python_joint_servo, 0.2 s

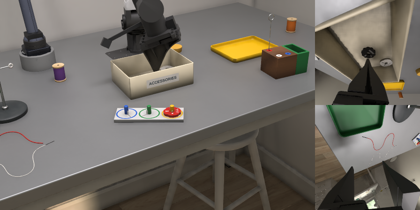R joints -24 -3 112 58 58 -26, 339 -344 115, 40 40 -83, -19 92 35, 75. L joints 20 -3 125 55 109 76, 301 229 41, 16 29 -94, -84 54 2, 0. Camera 1210 -256 486, -78 42 -47, 49 87 -4
right.servo_j([-0.416, -0.055, 1.952, 1.004, 1.017, -0.462])
right.gripper.move(0.075)
left.servo_j([0.345, -0.048, 2.177, 0.956, 1.902, 1.333])
left.gripper.move(0.000)

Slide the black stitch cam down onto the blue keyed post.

left.servo_j([0.343, -0.048, 2.193, 0.942, 1.902, 1.348])
left.gripper.move(0.042)
